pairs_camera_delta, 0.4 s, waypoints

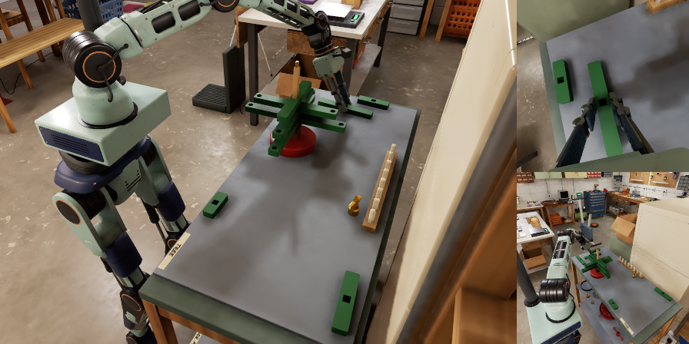R 292 -233 1318, 41 83 38, -51 55 -66, 29. Base. Camera 707, -1 -77 -64

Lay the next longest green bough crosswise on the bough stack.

position x=-51 y=-82 z=-122 rotation rx=+0.2 ry=-1.5 rz=-1.4 grip=-9 | base forward=+0 left=+0 turn_left=+0.0
